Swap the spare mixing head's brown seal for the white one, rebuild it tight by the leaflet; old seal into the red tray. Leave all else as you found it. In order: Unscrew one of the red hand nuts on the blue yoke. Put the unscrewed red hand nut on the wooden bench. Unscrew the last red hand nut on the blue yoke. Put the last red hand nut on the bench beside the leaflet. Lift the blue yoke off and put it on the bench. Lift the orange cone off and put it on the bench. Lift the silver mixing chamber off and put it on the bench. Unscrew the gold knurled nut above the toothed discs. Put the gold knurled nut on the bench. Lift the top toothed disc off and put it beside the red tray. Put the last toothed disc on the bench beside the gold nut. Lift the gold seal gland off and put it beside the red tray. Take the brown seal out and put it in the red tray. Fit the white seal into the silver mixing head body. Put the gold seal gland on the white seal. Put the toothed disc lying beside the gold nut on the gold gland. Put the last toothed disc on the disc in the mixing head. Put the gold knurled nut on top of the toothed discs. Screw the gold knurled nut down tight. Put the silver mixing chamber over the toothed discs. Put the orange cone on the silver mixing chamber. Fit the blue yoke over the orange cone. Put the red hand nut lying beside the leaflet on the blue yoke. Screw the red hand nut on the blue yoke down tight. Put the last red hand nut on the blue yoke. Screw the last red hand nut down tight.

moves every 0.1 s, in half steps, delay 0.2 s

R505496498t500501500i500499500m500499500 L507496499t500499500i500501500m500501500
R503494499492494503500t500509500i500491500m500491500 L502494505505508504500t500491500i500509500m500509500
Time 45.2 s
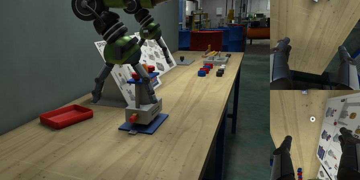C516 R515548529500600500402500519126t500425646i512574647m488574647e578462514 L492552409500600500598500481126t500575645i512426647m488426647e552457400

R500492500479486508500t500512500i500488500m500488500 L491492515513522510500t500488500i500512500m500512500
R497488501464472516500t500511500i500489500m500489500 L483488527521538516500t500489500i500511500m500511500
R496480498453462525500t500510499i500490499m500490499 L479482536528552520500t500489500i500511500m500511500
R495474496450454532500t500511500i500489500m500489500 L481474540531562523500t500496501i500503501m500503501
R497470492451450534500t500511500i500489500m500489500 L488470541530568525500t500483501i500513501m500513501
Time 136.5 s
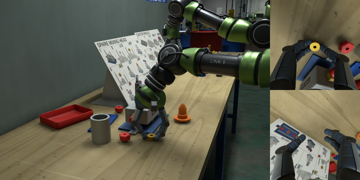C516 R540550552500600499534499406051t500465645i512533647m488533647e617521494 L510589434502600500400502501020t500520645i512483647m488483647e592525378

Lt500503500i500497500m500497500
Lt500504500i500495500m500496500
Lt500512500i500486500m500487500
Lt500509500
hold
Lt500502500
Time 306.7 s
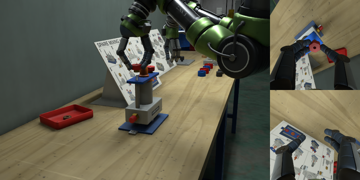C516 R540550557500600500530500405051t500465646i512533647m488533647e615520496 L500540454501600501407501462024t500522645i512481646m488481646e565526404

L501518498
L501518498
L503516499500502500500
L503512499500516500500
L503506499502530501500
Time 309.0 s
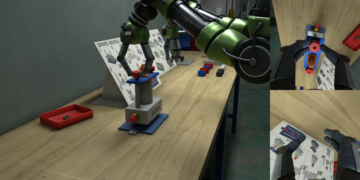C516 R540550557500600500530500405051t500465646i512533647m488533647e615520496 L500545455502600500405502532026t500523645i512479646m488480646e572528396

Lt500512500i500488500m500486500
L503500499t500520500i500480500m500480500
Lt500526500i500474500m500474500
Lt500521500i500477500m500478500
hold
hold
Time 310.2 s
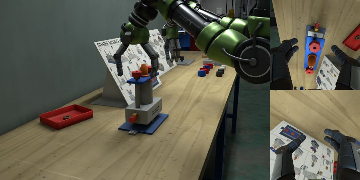C516 R540550557500600500530500405051t500465646i512533647m488533647e615520496 L500545454502600500405502532092t500555645i512446647m488446647e572528396

L549500452501496503500
L538500471500494500500
L523500498
L510500527500496500500
L503500541500496500500
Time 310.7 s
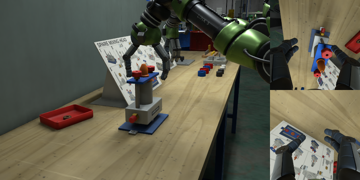C516 R540550557500600500530500405051t500465646i512533647m488533647e615520496 L508545446500600501404500529092t500555645i512446647m488446647e581527387

L512500550500496500500
L526498548500496500500t500497501
L541498535t500496501
L549498514500498500500t500493502
L546500491501496498500
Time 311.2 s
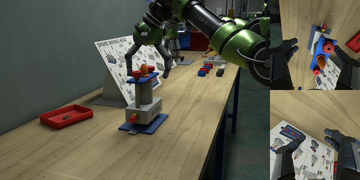C516 R540550557501600500530500405051t500465646i512533647m488533647e615520496 L510545453500600500403500525097t500560645i512446647m488446647e577527389

L539500469t500490502
L520500452498494499500t500490501
L503502442498492499500t500491501
L479502446498490499500t500498500
L464502463501492498500t500503499
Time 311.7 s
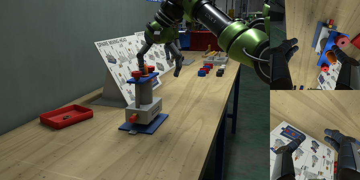C516 R541551558500600500530500405051t500465646i512533647m488533647e616520496 L519545454500600501403500525089t500552646i512446647m488446647e580527385

L457500489500494500500t500504499
L457500511t500506499
L468498531t500507499
L482498544t500508499
L503498554t500508499
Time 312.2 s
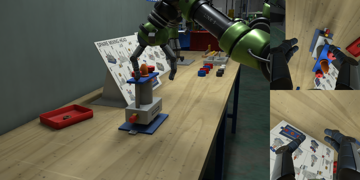C516 R540550557500600500530500405051t500465646i512533647m488533647e615520496 L512546446500600500402500519085t500548646i512446647m488446647e581527385

L522498552t500503500
L539498534
L548498516t500497501
L547498489t500495501
L539500469t500492501
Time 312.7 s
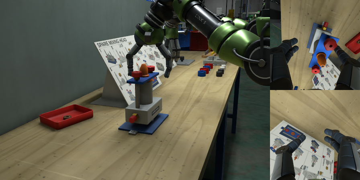C516 R540551558501600500530500405051t500465646i512533647m488533647e615520496 L511546456500600500402500519098t500561644i512446647m488446647e576528391

L523500451t500491501
L504500440t500490501
L480502438t500494501
L462502454t500502500
L454502481t500505500
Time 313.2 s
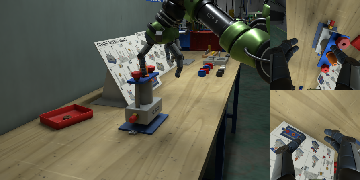C516 R541551558500600499530499405051t500465646i512533647m488533647e616520496 L519545453500600500403500522086t500550646i512446647m488446647e581527384

L455502508t500506500
L468500531t500507500
L483500545t500507499
L504498553t500506499
L524498549
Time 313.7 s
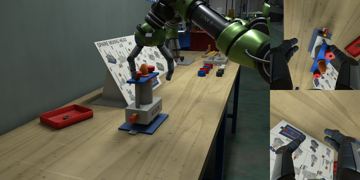C516 R540550557501600500530500405051t500465646i512533647m488533647e615520496 L510546447500600500402500519089t500552646i512446647m488446647e580527387

L538498531
L547498513t500496500
L546500491t500494501
L540500470t500492501
L525500452t500490502
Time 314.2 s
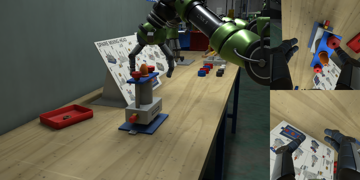C516 R540551558500600500530500405051t500465646i512533647m488533647e615520496 L513546457500600500402500519099t500562644i512446647m488446647e577528390

L506500439t500489502
L481502436t500494501
L464502450
L452502480t500505499
L455502508t500506499
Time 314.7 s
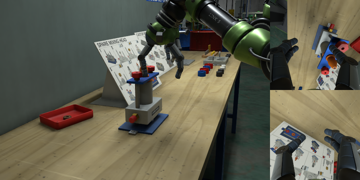C516 R541550558500600500530500405051t500465646i512533647m488533647e616520496 L518546450500600500402499522084t500547646i512446647m488446647e582527383

L468500531t500506499
L486498544t500507500
L507498552t500506500
L522498548
L523500531t500498500
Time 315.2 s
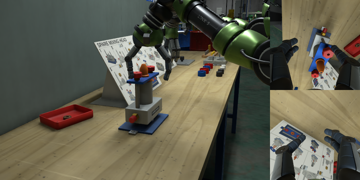C516 R540550557501600500530500405051t500465646i512533647m488533647e615520496 L509546450500600500402500518093t500556645i512446647m488446647e579527388

Lt500496500
Lt500495500
Lt500495501
Lt500494501
L507498499t500494501
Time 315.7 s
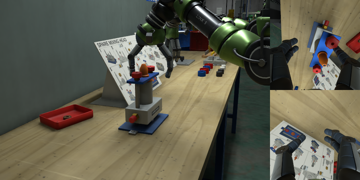C516 R540550558500600500530500405051t500465646i512533647m488533647e615520496 L512546456500600500402500519096t500559645i512446647m488446647e576528391

L521498499t500493501
L535498496
L543500485t500492501
L539500468
L524500449t500491501
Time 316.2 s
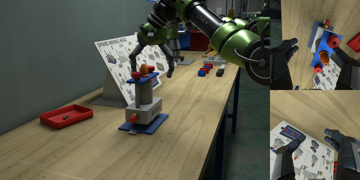C516 R540551558500600500530500405051t500465646i512533647m488533647e615520496 L513546457500600501402500520096t500559645i512446647m488446647e577527390

L504500440
L480500444
L465502462t500504500
L458502487t500506499
L458500509t500507499
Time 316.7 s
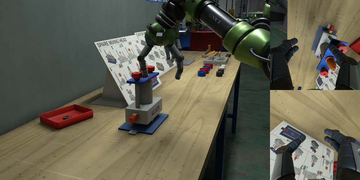C516 R541550557500600500530500405051t500465646i512533647m488533647e615520496 L518546449500600501402500520084t500547646i512446647m488446647e582527383

L468498531t500509499
L482498543t500509499
L499498544t500508499
L514498535
L526498530
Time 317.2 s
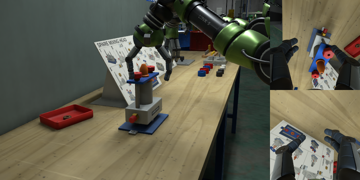C516 R540550557500600500530500405051t500465646i512533647m488533647e615520496 L509547449500600500402500518093t500556645i512446647m488446647e579527388

L525498527t500497501
L503498528t500494501
L475498517t500493501
L461498471t500494501
L468500426
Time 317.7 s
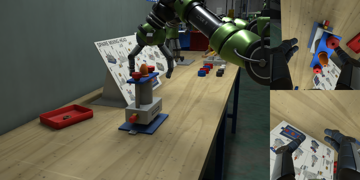C516 R540550558500600500530500405051t500465646i512533647m488533647e615520496 L512546457500600500402500519097t500560645i512446647m488446647e576528391

L501498423t500499500
L532498455
L534498498
L519500525
L505500537
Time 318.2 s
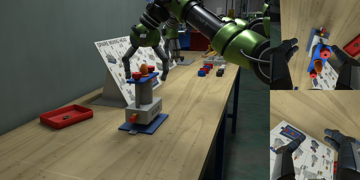C516 R540550557500600500530500405051t500465646i512533647m488533647e615520496 L508546447500600501402500519092t500555645i512446647m488446647e580527387

L507500543t500498501
L516498545t500496501
L524498544t500493502
L505498537t500491502
L479498521t500489502
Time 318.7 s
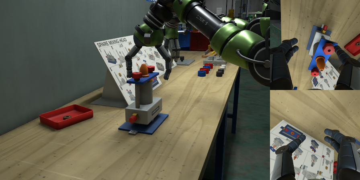C516 R540550557501600500530500405051t500465646i512533647m488533647e615520496 L510547453500600500402500518099t500562644i512446647m488446647e577527389

L463498472t500492501
L467500425t500499500
L499500422t500503499
L530500454
L536498499
